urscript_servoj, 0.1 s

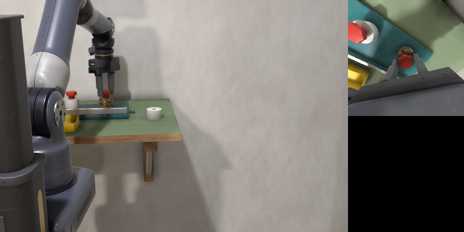R joints 4 48 58 0 74 118, 624 -39 69, 0 0 -100, 85 -52 0, 43. Torso joints 451. Camera -867 -366 406, 96 5 -27, 6 -100 0
servoj([0.0687, 0.8306, 1.0202, -0.0034, 1.2866, 2.0552])
rq_move(155)
set_torso([0.451])

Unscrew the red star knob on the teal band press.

servoj([0.0677, 0.8308, 1.0224, -0.0037, 1.2851, 2.0041])
rq_move(248)
